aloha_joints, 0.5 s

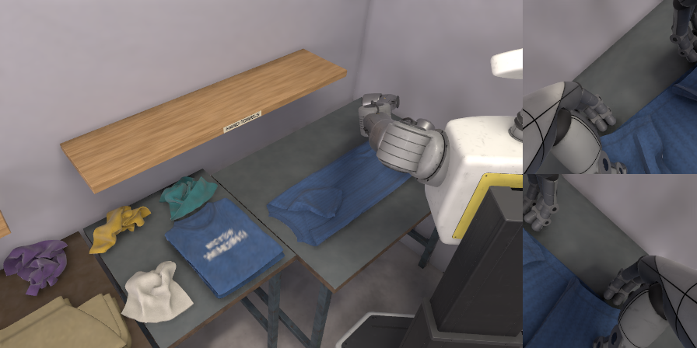R joints 36 2 -45 70 -5 -91 89, 663 -35 25, -6 5 -100, 78 -62 -8, 54, tips 13 16 134, 25 85 135, 7 86 135, -12 86 131. L joints 65 13 -63 29 87 -44 -36, 802 90 27, -5 7 -100, -61 79 9, 54, tips 13 -16 134, 25 -86 135, 7 -86 135, -11 -86 131. Torso joints 813. Base. Camera -689 522 1139, 74 5 -67, 7 -100 0
[1.128, 0.225, -1.096, 0.505, 1.524, -0.776, -0.630, 0.52, 0.013, -0.016, 0.134, 0.025, -0.086, 0.135, 0.007, -0.086, 0.135, -0.011, -0.086, 0.131, 0.633, 0.035, -0.791, 1.220, -0.089, -1.592, 1.545, 0.52, 0.013, 0.016, 0.134, 0.025, 0.085, 0.135, 0.007, 0.086, 0.135, -0.012, 0.086, 0.131, 0.813, 0.000, 0.000, 0.000]

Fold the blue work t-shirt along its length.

[1.066, 0.355, -1.212, 0.808, 1.326, -0.688, -0.185, 0.52, 0.013, -0.016, 0.134, 0.025, -0.085, 0.135, 0.007, -0.086, 0.135, -0.011, -0.086, 0.131, 0.635, 0.031, -0.794, 1.204, -0.090, -1.582, 1.550, 0.52, 0.013, 0.017, 0.134, 0.025, 0.086, 0.135, 0.007, 0.086, 0.135, -0.012, 0.085, 0.131, 0.811, 0.000, 0.000, 0.000]
